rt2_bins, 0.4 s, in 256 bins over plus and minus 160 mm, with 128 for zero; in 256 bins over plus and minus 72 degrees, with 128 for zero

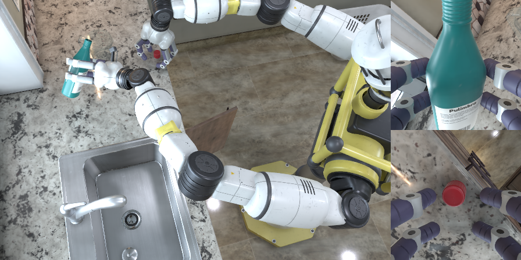R 980 -104 811, 13 3 -99, -99 3 -13, 65, tips 30 -42 234, 29 49 234, -29 39 234, -29 -39 234. L 1177 195 966, 94 -3 -34, -27 -69 -67, 70, tips 29 49 234, 29 -47 233, -29 -49 233, -29 51 234. Camera 443 820 2199, 12 -42 -90, -91 -41 7

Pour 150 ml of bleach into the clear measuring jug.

0 116 115 162 128 128 128 183 128 128 128 128 120 128 128 129 128 128 127 128 148 118 120 151 123 128 185 128 128 128 128 128 128 128 128 128 128 128 128
